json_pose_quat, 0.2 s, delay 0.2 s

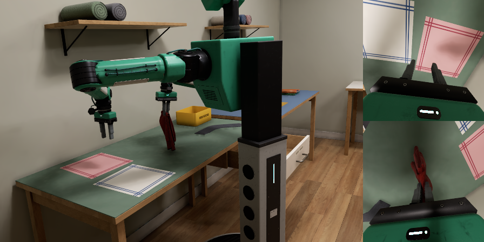R 479 113 1014, 2 9 -100, 22 97 10, 8. L 436 481 970, -1 0 -100, 94 34 -1, 44. Base. Camera -1016 1015 1387, 81 -54 -24, -57 -82 -6
{"right": {"position": [0.479, 0.113, 1.014], "rotation": [0.006, 0.113, 0.992, 0.048], "gripper": 0.008}, "left": {"position": [0.436, 0.481, 0.970], "rotation": [0.004, -0.573, -0.820, 0.003], "gripper": 0.044}, "base": [0.000, 0.000, 0.000]}

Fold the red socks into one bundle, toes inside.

{"right": {"position": [0.486, 0.142, 1.026], "rotation": [0.009, 0.113, 0.990, 0.085], "gripper": 0.007}, "left": {"position": [0.436, 0.481, 0.969]}}
